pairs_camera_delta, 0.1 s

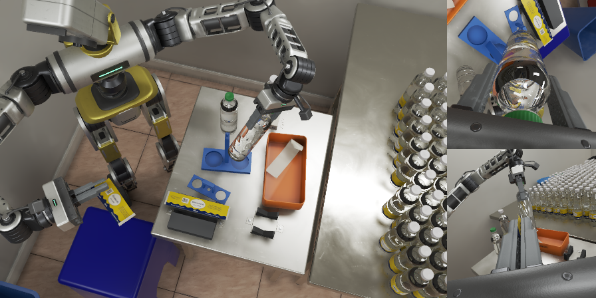R -284 85 1007, 88 -43 20, 47 80 -38, 2. L 100 -72 1192, -41 58 71, -78 18 -60, 58. Base. Camera 1393, 0 -43 -90

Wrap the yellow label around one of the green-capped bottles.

R: position x=+0 y=+0 z=+0 rotation rx=+0.0 ry=+0.0 rz=+0.1 grip=-2 | L: position x=-32 y=+6 z=-9 rotation rx=-4.3 ry=-7.4 rz=+3.5 grip=-10
